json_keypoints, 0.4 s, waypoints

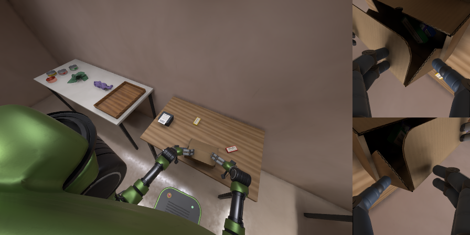R 463 -130 168, 51 69 -52, -25 69 68, 67, tips 0 -42 145, 12 42 146, -12 42 146. L 443 70 150, 56 -64 -54, 23 74 -63, 68, tips 0 43 145, 12 -43 146, -12 -42 147. Base. Camera 99 28 1007, 55 23 -80, 39 -92 0
{"right": {"points": [402.6, -212.0, 231.0, 474.0, -159.6, 139.1, 452.5, -99.4, 197.7], "thumb": [0.0, -41.9, 145.5], "index": [11.5, 41.5, 146.2], "middle": [-11.5, 42.3, 146.5]}, "left": {"points": [375.9, 146.2, 213.8, 452.8, 102.3, 121.7, 432.3, 37.5, 177.4], "thumb": [0.0, 42.6, 145.3], "index": [11.5, -42.6, 146.3], "middle": [-11.5, -42.0, 146.6]}, "base": [0.0, 0.0, 0.000]}

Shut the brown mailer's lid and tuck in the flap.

{"right": {"points": [439.8, -212.9, 238.9, 489.5, -165.0, 131.0, 497.4, -106.0, 198.1], "thumb": [0.0, -44.2, 145.5], "index": [11.5, 42.7, 146.2], "middle": [-11.5, 43.5, 146.4]}, "left": {"points": [345.3, 123.7, 226.1, 420.6, 110.4, 123.5, 427.1, 38.9, 176.1], "thumb": [0.0, 43.6, 145.3], "index": [11.5, -41.9, 146.2], "middle": [-11.5, -42.4, 146.6]}, "base": [-0.1, 0.0, 0.000]}
